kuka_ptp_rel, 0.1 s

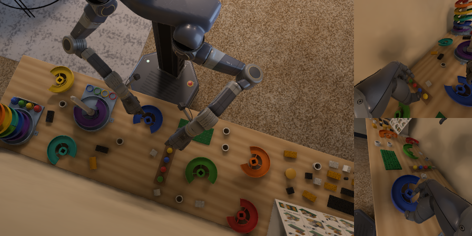R joints 29 44 -94 103 43 -56 20, 349 90 804, -16 14 -98, 56 83 3, 31, tips 15 15 124, 15 78 126, 6 44 74, -10 40 66, -21 39 60. L joints 93 76 -75 107 96 -67 1, 432 330 997, 2 -28 -96, -97 24 -8, 27, tips 15 -17 124, 15 -76 126, 7 -43 74, -10 -40 66, -21 -39 59. Torso joints 546. Base. Camera 579 442 2250, -19 -11 -98, -49 87 0

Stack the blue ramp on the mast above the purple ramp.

R: PTP_REL {A1 0.50, A2 -1.63, A3 -1.30, A4 -1.87, A5 -1.14, A6 1.94, A7 -1.11}
R: GRIP(31.6)
L: PTP_REL {A1 0.28, A2 0.58, A3 -0.81, A4 0.04, A5 0.46, A6 0.88, A7 -0.19}
L: GRIP(27.4)
SET_torso({t1 1.4})
